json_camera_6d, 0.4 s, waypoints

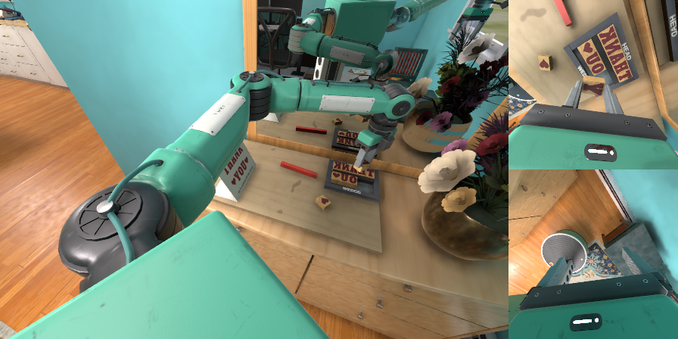R 525 351 21, 0 71 70, 64 54 -54, 110. L 362 -29 680, 0 71 70, 87 -34 35, 41. Base. Head 50 44. Camera 613, 0 -71 -70
{"right": {"position": [0.525, 0.351, 0.021], "rotation": [0.765, -0.453, 0.459, 0.644, 0.538, -0.543], "gripper": 0.110}, "left": {"position": [0.362, -0.029, 0.680], "rotation": [-0.490, -0.610, 0.623, 0.872, -0.343, 0.349], "gripper": 0.041}, "base": [0.000, 0.000, 0.000], "head": [0.877, 0.764]}

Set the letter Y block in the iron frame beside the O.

{"right": {"position": [0.526, 0.351, 0.020], "rotation": [0.766, -0.453, 0.456, 0.643, 0.538, -0.545], "gripper": 0.110}, "left": {"position": [0.391, -0.025, 0.684], "rotation": [-0.877, -0.336, 0.343, 0.480, -0.615, 0.625], "gripper": 0.033}, "base": [0.000, 0.000, 0.000], "head": [0.876, 0.763]}
